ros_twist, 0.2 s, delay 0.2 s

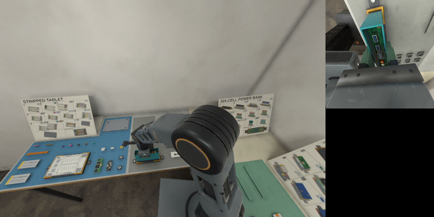R 289 290 919, 0 0 -100, 98 19 0, 29. Base. Camera 22 173 1530, 72 6 -69, 8 -100 0

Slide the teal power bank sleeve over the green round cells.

twist: {linear: {x: 0.000, y: 0.002, z: -0.022}, angular: {x: 0.00, y: 0.00, z: 0.00}}
gripper: {position: 0.000}
cmd_vel: {linear: {x: 0.000, y: 0.000}, angular: {z: 0.00}}
